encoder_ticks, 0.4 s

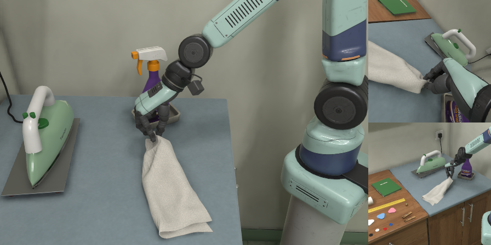R joints -19 13 29 120 15 14 -29, 315 359 72, -1 -1 -100, 48 88 -1, 0, tips 13 35 125, 25 50 126, 3 51 126, -10 42 56, -22 41 51. Camera -288 812 635, 60 -56 -57, -68 -73 0
1835,2195,2376,3415,2218,2205,1713,0,13,35,125,25,50,126,3,51,126,-10,42,56,-22,41,51

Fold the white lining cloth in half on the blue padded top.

1841,2191,2383,3410,2222,2215,1706,0,17,61,116,20,37,121,5,40,120,-10,42,56,-21,41,51
